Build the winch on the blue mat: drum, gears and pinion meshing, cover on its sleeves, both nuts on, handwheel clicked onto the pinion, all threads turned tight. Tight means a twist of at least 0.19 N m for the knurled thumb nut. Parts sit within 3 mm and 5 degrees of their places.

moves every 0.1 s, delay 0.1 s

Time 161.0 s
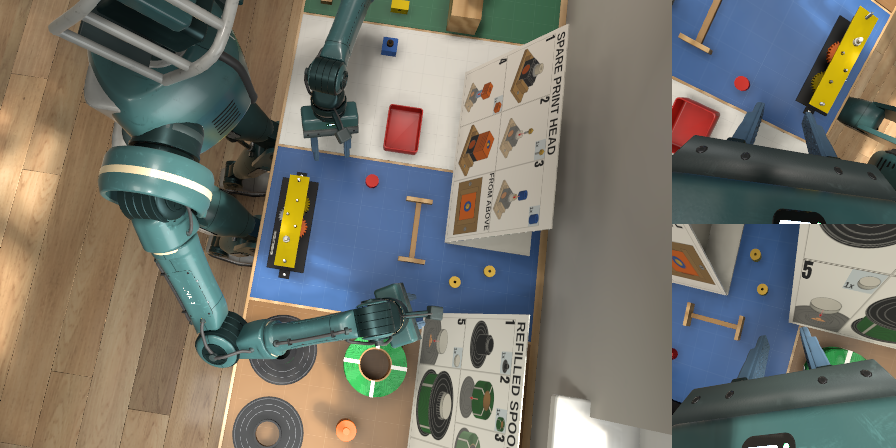C577 R545813280545588514530500405044e449793263 L500813363504592461401499487053e517765454

R542512534501502496500e533514537 L533489542501487500500
R540512529501501496500e531512538 L532490543501487501500
R536512523501501497500e528510539 L531490543501487500500
R533512516e526506538 L528490545502486500500
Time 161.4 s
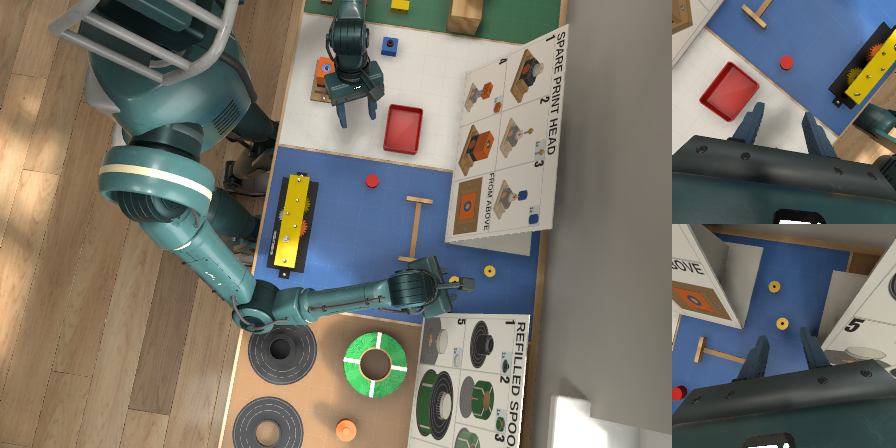C577 R563818293550585515529500404044e464799279 L514809381511593464405498467053e510760474

R531513512e525501536 L525490548502485500500
R531514510e525497534 L520491550501485500500
R531514510e524492528 L516492551501484500500
R530514510 L512492552501484501500
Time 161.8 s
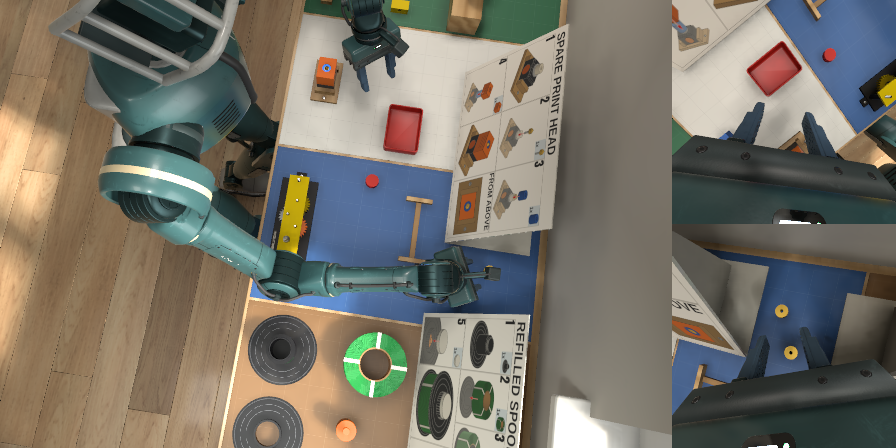C577 R576823299551585515528500404044e476799294 L524805401518593469415499448053e497754490

R529513509 L509492553501484501500
R527512508 L506494553501485500500
R523510507 L505495550502485500500
R515507504 L504495539502488500500
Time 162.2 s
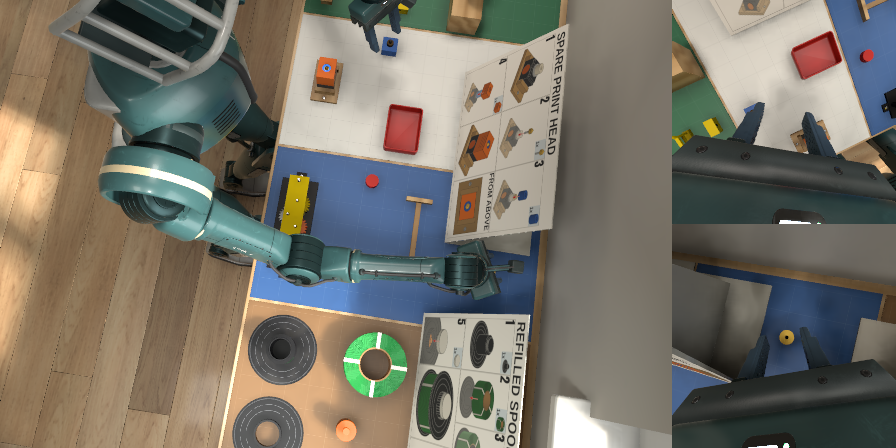C577 R589828302551585515528500404044e485792301 L528802424525594475429500429053e480749502

R507505502 L503497526501492500500
R502503500 L501499513
hold
hold
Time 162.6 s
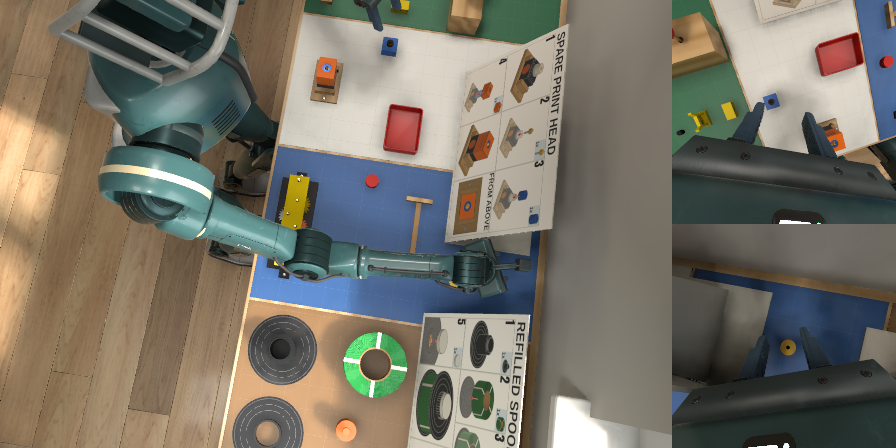C577 R592830303551585515528500404044e489788303 L529800433527594478437500422053e470747506

R500500500
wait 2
R495502499
R491504498500499500500
R493510498
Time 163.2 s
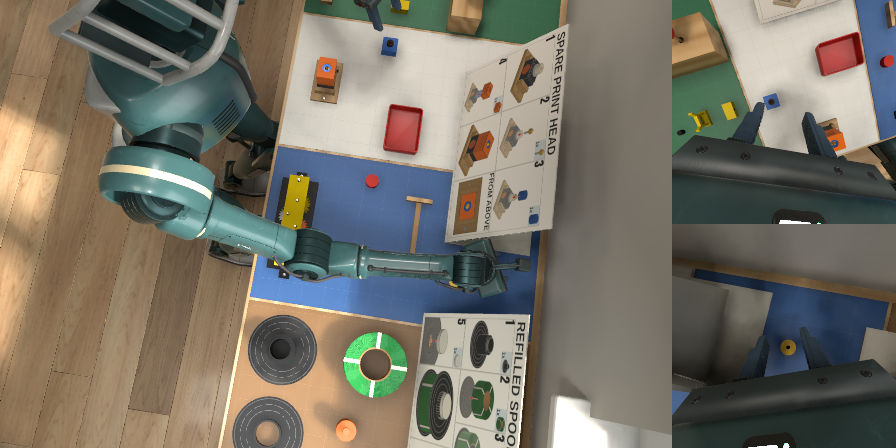C577 R591830303551585515528500404044e488789303 L529801433527594479437500423053e470747506

R498514499
R500515500
R499513500
R499510500
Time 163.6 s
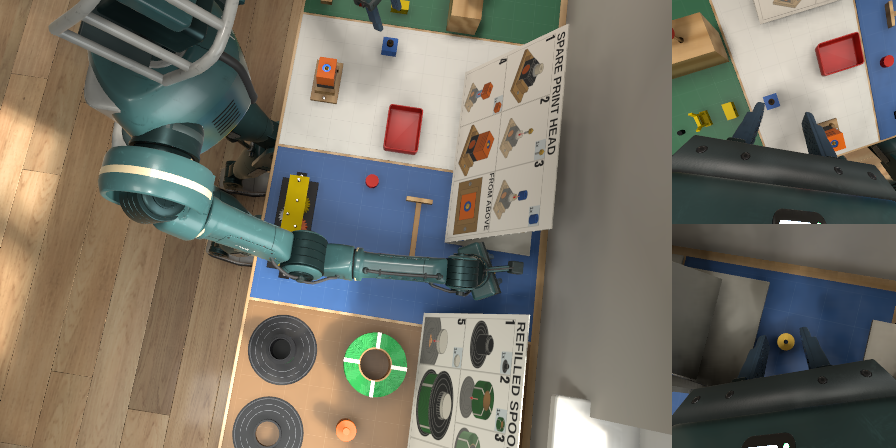C577 R589835302551585515528500404044e487791303 L529801433527594479437500423053e470747506

R500505500
hold
R500500500
R500500500500500500472
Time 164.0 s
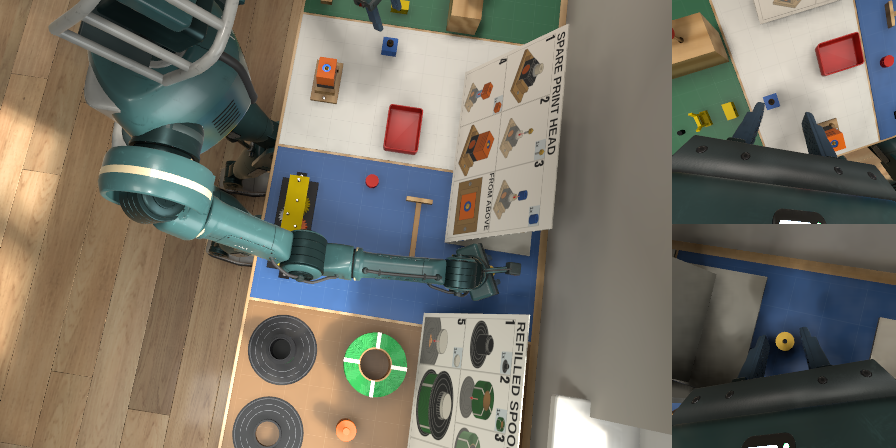C577 R589837302551585515528500404044e486792303 L529800433527594479437500423053e470747506

hold
hold
hold
hold
